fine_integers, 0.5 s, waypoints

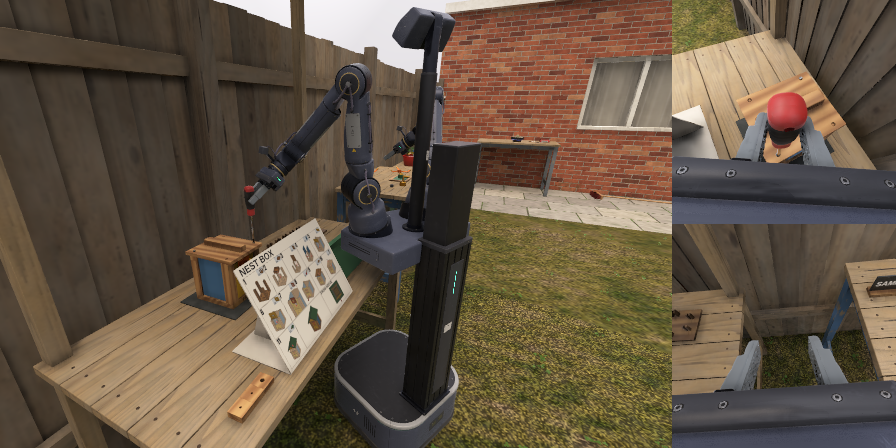R 515 -432 368, 70 33 -64, 43 -90 0, 50. L 266 512 346, 7 76 -64, 100 -8 1, 33. Base. Camera -713 930 641, 73 -59 -35, -63 -78 0
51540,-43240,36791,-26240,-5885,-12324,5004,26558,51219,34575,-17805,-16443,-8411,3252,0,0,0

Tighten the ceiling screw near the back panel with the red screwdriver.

51555,-43197,36815,-26347,-5838,-12301,5004,26574,51133,34380,-19376,-15304,-8956,0,-19,-12,-1
